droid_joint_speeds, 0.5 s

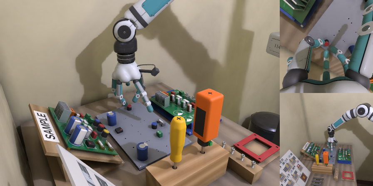R joints 8 56 74 0 51 -18, 706 -85 40, 0 0 -100, 98 19 0, 26, tips 0 -21 147, 111 -36 130, 12 17 146, -12 17 146, -112 -36 130. Torso joints 714. Base. Camera 790 604 420, -16 -88 -45, -98 19 -3

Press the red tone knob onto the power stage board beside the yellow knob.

[0.00, 0.03, -0.01, 0.00, -0.02, 0.00, 0.83, 0.000, 0.000, 0.000, 0.000, 0.000, 0.000, 0.000, 0.000, 0.000, 0.000, 0.000, 0.000, 0.000, 0.000, 0.000, 0.000, 0.000, 0.000, 0.000]
